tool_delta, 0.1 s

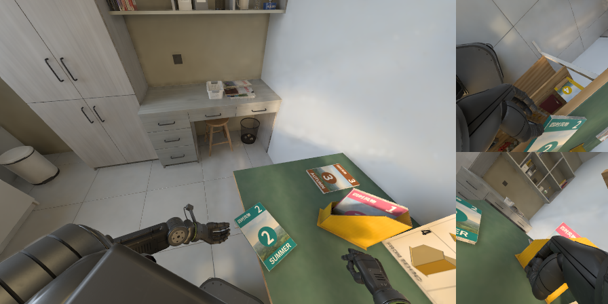R 364 569 106, 3 90 44, 6 -44 90, 0, tips 18 37 68, 15 39 104, 5 36 62, -9 33 56, -19 32 50. L -5 639 227, 98 0 21, 0 -100 0, 24, tips 13 -21 104, 18 -57 105, 3 -57 106, -10 -58 102, -23 -60 91. Base. Head 22 44. Camera 641, 0 70 71, 100 0 0

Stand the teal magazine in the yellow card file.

R500500500t500501500i500500500m500500501r500500500l500500500 L501501531500500500501t500500500i500500500m500500500l500500500 B500500500
